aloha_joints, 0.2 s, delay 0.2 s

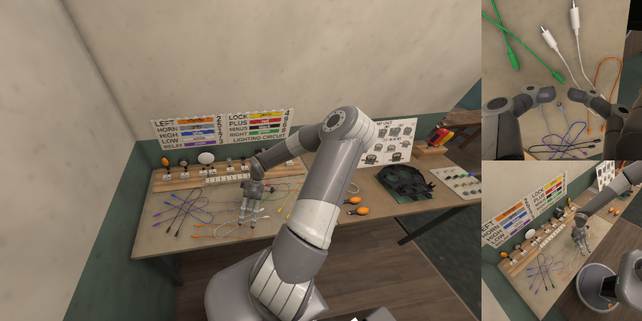R joints 62 50 45 121 -55 44 -145, 445 -121 55, -9 19 -98, -82 54 18, 17, tips 0 -21 158, 30 125 157, 0 19 160, -30 124 157. Torso joints 869. Base. Camera 14 124 890, 64 -29 -71, -41 -91 0
[1.078, 0.881, 0.779, 2.112, -0.964, 0.769, -2.525, 0.11, 0.000, -0.021, 0.158, 0.030, 0.125, 0.157, 0.000, 0.019, 0.160, -0.030, 0.124, 0.157, 0.869, 0.000, 0.000, 0.000]

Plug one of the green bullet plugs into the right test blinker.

[1.204, 0.966, 0.781, 2.020, -0.704, 0.834, -2.256, 0.10, 0.000, -0.021, 0.157, 0.030, 0.125, 0.157, 0.000, 0.019, 0.161, -0.030, 0.125, 0.156, 0.869, 0.000, 0.000, 0.000]
